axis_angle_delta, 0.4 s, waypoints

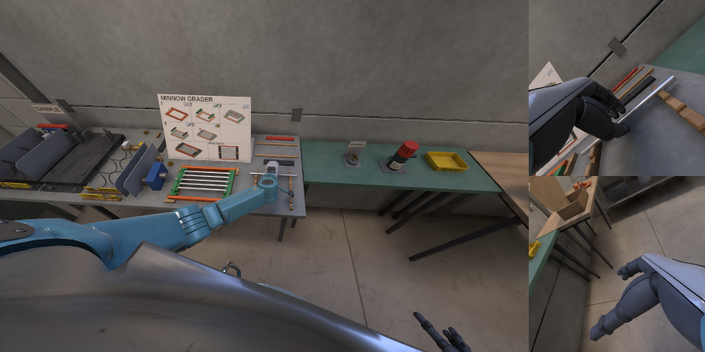R 212 -399 922, 84 22 -49, 0 -91 -42, 96, tips 15 -12 123, 21 106 124, 4 106 125. L 591 146 875, 42 11 -90, -87 -22 -44, 17, tips 16 -31 124, 24 -62 125, 7 -63 125. Base. Head 18 52. Camera 98 24 1511, 58 19 -79, 32 -95 0

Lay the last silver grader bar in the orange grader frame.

left position: 0.0 0.0 0.0; gripper: 0.0; thumb: 0.0 -0.6 0.0; index: 0.0 1.0 0.0; middle: 0.0 0.9 0.0
base: 0.0 0.0 0.0
head: -0.1 0.0
